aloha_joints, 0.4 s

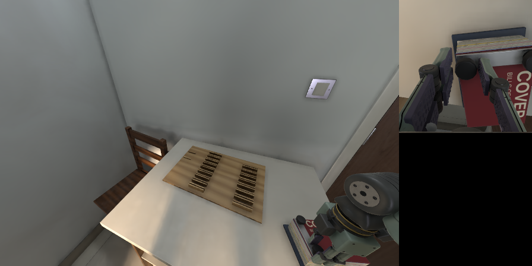R joints 114 98 -73 128 107 -98 -75, 462 -273 93, 0 0 -100, 100 1 0, 32. Torso joints 617. Base. Camera 244 18 552, 85 17 -50, 20 -98 0
[1.993, 1.705, -1.270, 2.228, 1.865, -1.719, -1.306, 0.26, 0.617, 0.000, 0.000, 0.000]

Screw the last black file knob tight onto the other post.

[2.004, 1.743, -1.286, 2.228, 1.883, -1.683, -2.004, 0.17, 0.617, 0.000, 0.000, 0.000]
